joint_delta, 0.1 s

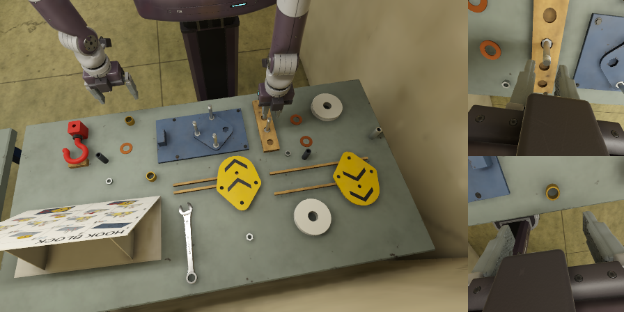R joints 35 28 36 120 0 -4 -35, 267 -333 148, 0 0 -100, 0 -100 0, 94. L joints -9 34 41 95 2 10 3, 392 134 119, 0 0 -100, -9 -100 0, 30. Torso joints 893. Base. Camera 818 -53 816, -39 6 -92, 17 99 0

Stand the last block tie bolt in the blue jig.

R500500500500501500499500 L502501501499485497515500 B500500500
